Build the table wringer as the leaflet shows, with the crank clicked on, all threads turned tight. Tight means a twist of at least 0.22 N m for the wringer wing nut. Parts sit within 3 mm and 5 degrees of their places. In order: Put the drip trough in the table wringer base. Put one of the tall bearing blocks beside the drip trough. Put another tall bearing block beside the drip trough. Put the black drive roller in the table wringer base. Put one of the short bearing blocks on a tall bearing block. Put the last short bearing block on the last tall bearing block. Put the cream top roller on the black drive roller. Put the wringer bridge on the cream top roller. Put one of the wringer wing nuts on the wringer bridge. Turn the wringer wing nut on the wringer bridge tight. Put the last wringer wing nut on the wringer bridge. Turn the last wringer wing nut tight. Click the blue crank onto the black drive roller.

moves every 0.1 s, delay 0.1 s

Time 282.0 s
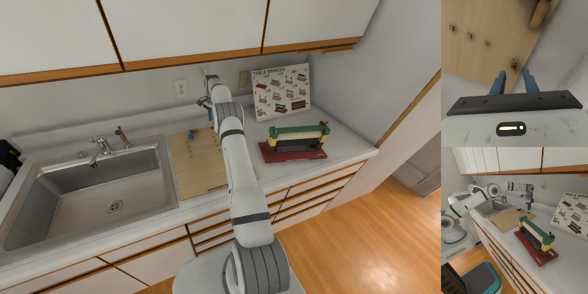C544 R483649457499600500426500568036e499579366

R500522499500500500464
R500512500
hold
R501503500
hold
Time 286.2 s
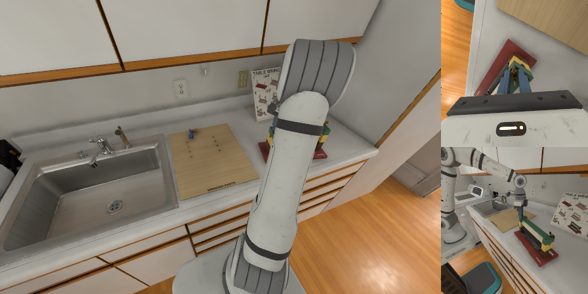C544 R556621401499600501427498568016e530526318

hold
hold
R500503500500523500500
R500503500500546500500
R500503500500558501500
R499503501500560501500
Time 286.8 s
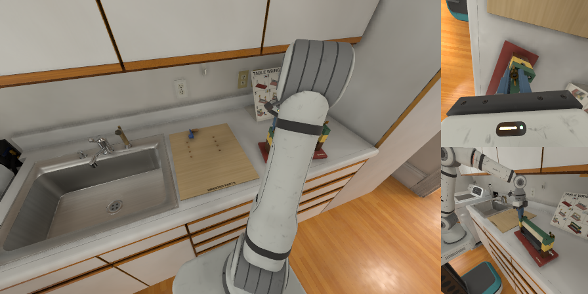C544 R556621401500600502450498587016e530527319

R499503501500560501500
R499503501500556501531
R499503502500537501500
R499503502500517501500
R500500500500504500500
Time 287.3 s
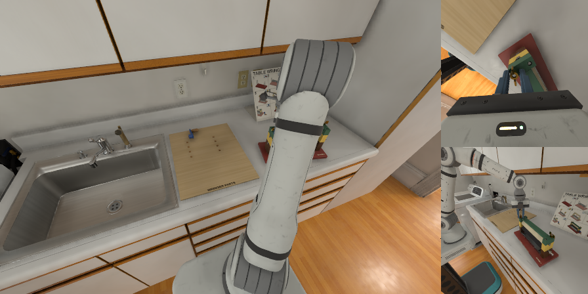C544 R556622401499600502539499592025e530527319

hold
R500499500
hold
hold
hold
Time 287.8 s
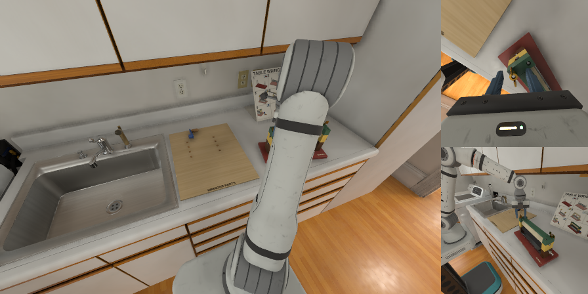C544 R556622401499600502542499591047e530527319

R496496506500498500500
R493493512500495500500
R491494516500494500500
R492497516500494500500
R497500517500494500500
R502500517500494500500
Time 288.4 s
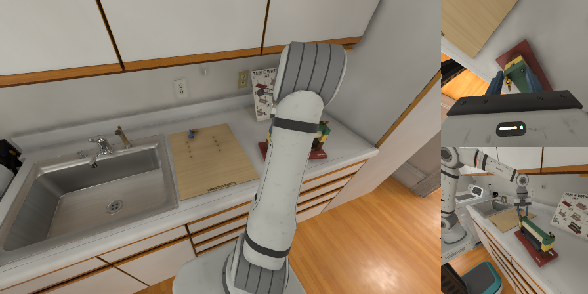C544 R553619407499600502536499593047e530528322

R508500515500494500500
R513500511500494500500
R519500503501493500500
R523500496501493500500
R521500491501494500500
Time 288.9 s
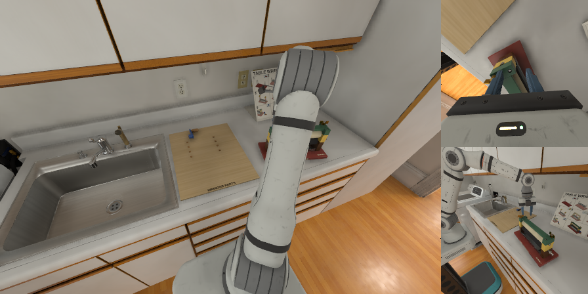C544 R557620412499600501525499597047e532532327

R514500488500494500500
R504500484500494500500
R497500482500494499500
R491501483500494500500
R486500487500493500500
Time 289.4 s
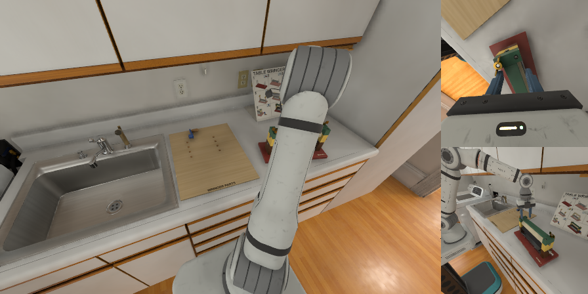C544 R563620406499600502515498599046e534529323

R479500494499493500500
R474499500499494500500
R475500506500494500500
R481500510500494500500
R490500514500494500500
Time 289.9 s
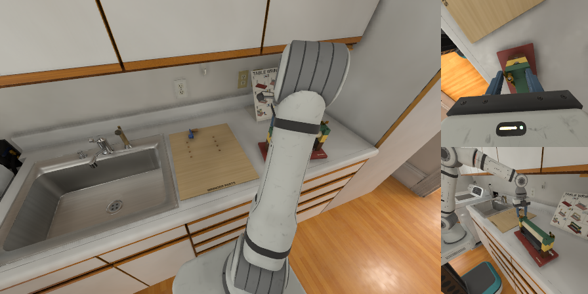C544 R553620404499600502503498600047e529527320

R497500518500494501500
R503500517500494501500
R509500515500494500500
R517500509500494500500
R523500504501494500500
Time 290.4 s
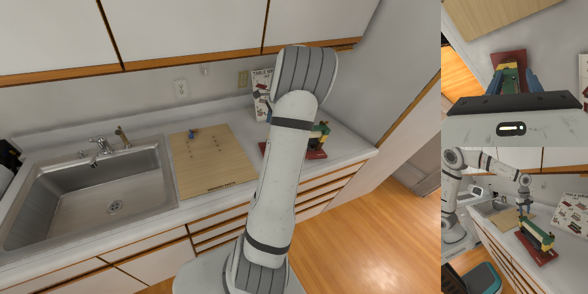C544 R552620411499600501493499600047e530531326

R522500498501494500500
R517500493500494500500
R509500487500494500500
R504500483500494499500
R498500481500494499500
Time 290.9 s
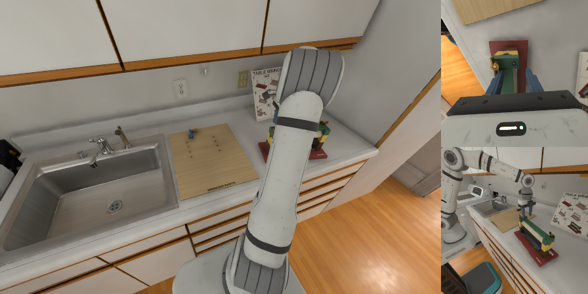C544 R560620410499600501482498598046e533531326

R492500483500493500500
R482500487500493500500
R475500491500494500500
R474500496499494500500
R479500503500494500500
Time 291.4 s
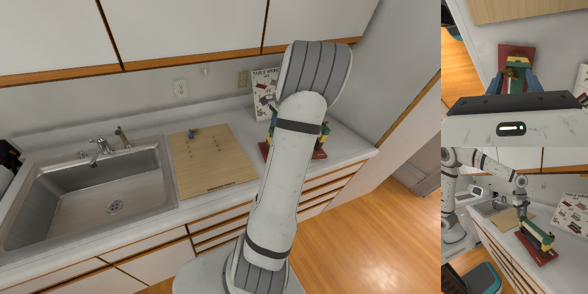C544 R554620403500600502471498596047e529527319

R486500511500494500500
R491500516500494501500
R496500517500494501500
R503500517500494500500
R513500515500494500500
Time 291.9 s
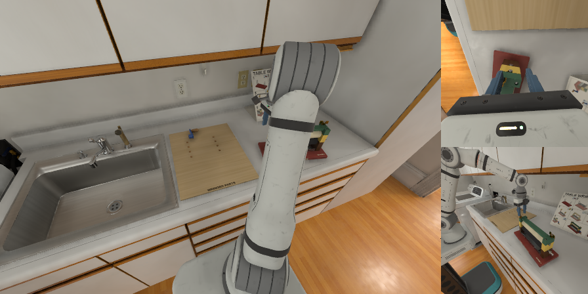C544 R548620408499600501461498592047e528528323

R520500512500494500500
R521500506501494500500
R519500498501494500500
R513500490500494500500
R509500485500494500500
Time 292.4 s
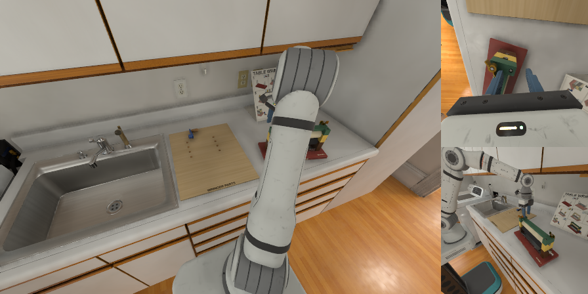C544 R556620412499600502452498587046e531531326

R504500483500494500500
R498500481500494500500
R488500481500493499500
R480500483500493499500
R477500488499494500500
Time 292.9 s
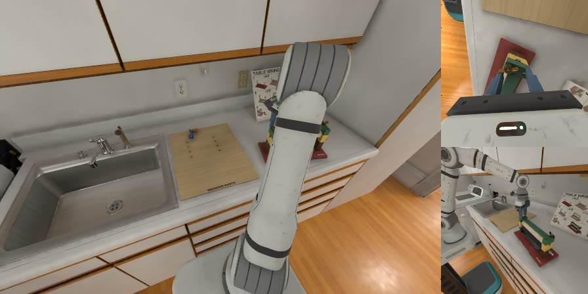C544 R556621404499600502442498582046e530527320

R479499495499494500500
R483500505500494500500
R485500512500494500500
R490500515500494501500
R497500517500494501500
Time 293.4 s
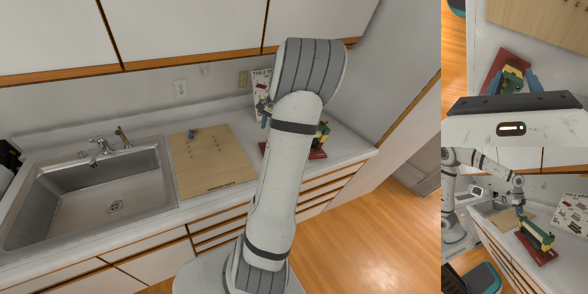C544 R547620403500600501434499575047e527526319

R508500518500494500500
R515500518500494500500
R518500513501494500500
R518501506501494500500
R516499495500494500500
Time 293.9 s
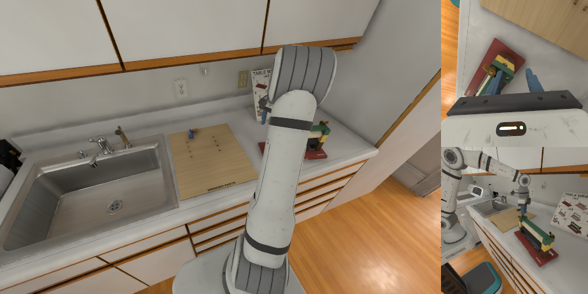C544 R550621411499600501426499567047e529530325

R514499489500494500500
R510500485500494500500
R504500482500494500500
R498500482
R495500485
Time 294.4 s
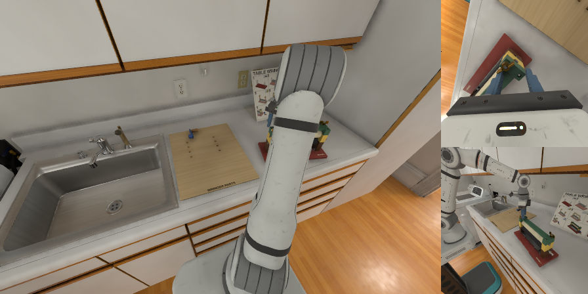C544 R556621406499600501419498559046e531529322

R499500489
R504500491
R505500495
hold
hold
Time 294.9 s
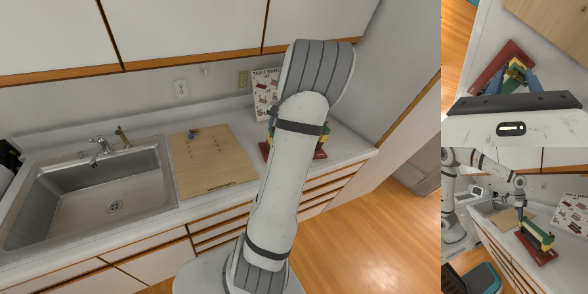C544 R556621401499600501419498558047e530526318

R500500500500500500460
R500500500500499500460
R500500500500500500460
R500499500500500500460
R500499500500500500466
hold
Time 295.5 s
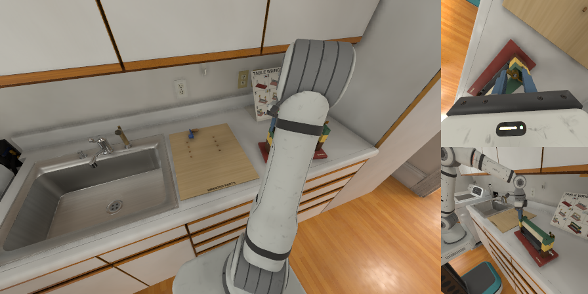C544 R556621401499600501419498558025e530526318

R500500500
hold
R500500500500504500500
R500500500500523500500
R500500500500543500500
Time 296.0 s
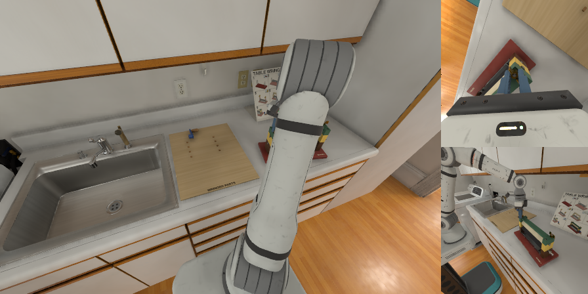C544 R556621401499600501419498559015e530526318

R500500500500555500500
R500500500499558500500
R500500500499558501500
R500500500499554501500
R500500500500536501500
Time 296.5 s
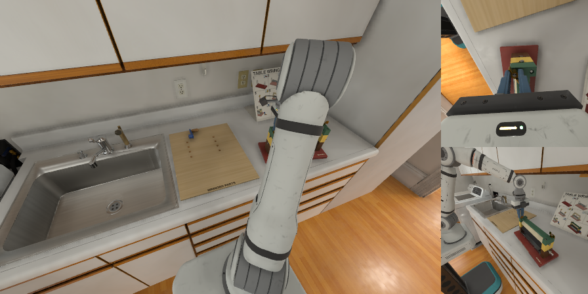C544 R556621401499600502495498600015e530526318

R500500500500516500500
R500500500500505500500
hold
R500500500500502500521
hold
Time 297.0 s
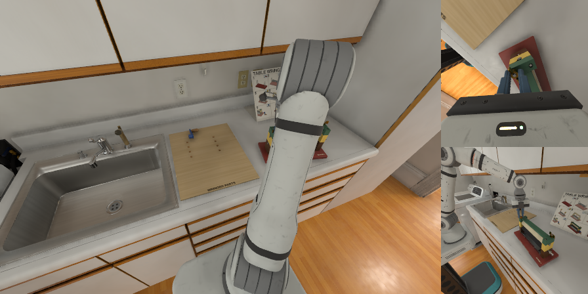C544 R556621401499600501525499597015e530526318

hold
hold
hold
hold
hold
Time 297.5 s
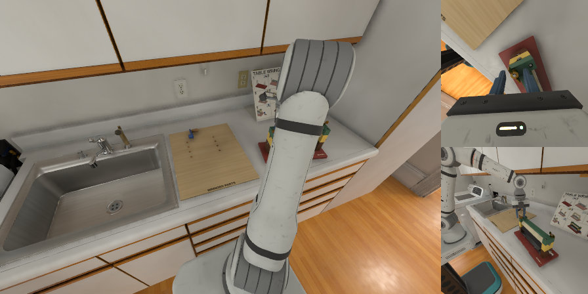C544 R556621401499600501526499597036e530526318

hold
R495493500500499501508
R488488500500498501500
R474490501501495502500
R460498502501492504500
R448503504501490506500
R443505505501489506500
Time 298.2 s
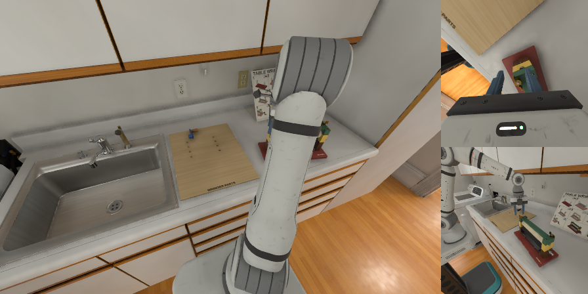C544 R546618401496600502520499598044e527525317

R440506507501488507500
R440507509500488507500
R441509512500488507500
R442510513500488507500
R443511515499488507500
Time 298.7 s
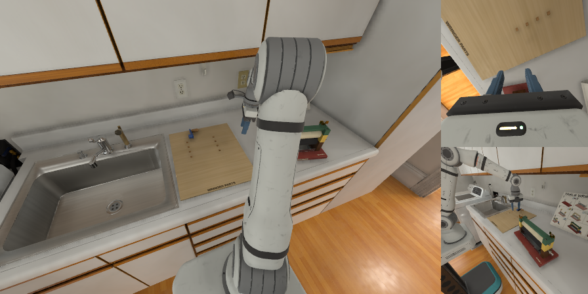C544 R516621405485599501499499600044e519526320

R444511518499488507500
R445513521499489507500
R446514522499489507500
R448515524499489507500
R450516526499489506500
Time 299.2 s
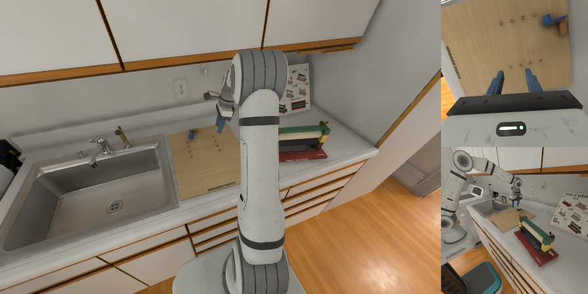C544 R488627414474596494479500598044e511534333

R451517528498489506500
R451517529498489506500
R451515526499492505500
R451511521499495503500
R458505513
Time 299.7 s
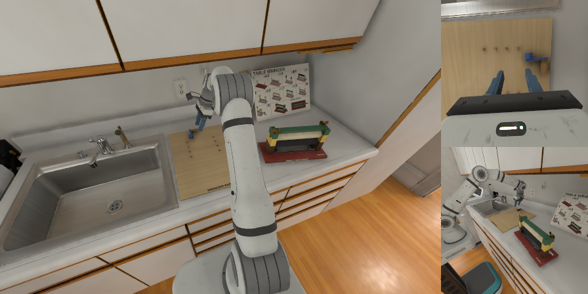C544 R462636428467593486461500592044e500552349

R470503508
R485501504
hold
hold
hold
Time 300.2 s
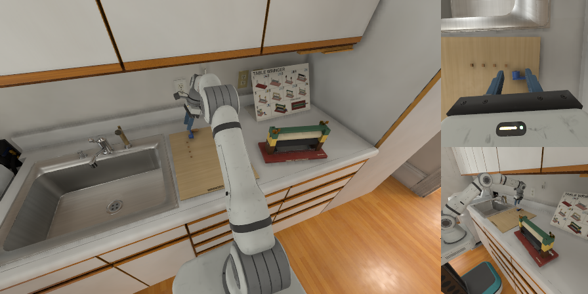C544 R449638432466593485459500591044e493560354

hold
R500511501500499500500
R501523501500498500500
R501534501
R500534501
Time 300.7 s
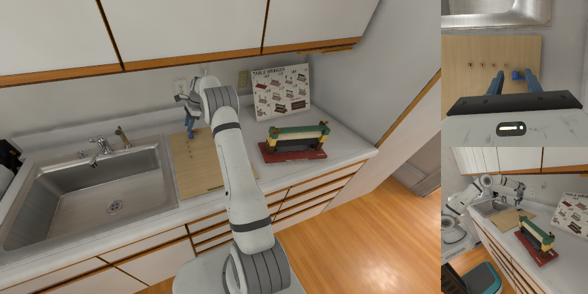C544 R449642432466593484458500591044e493562356

R500530500
R500521500501500500460
R500512500501500500460
R500505500500500500460
R500502499500500500463
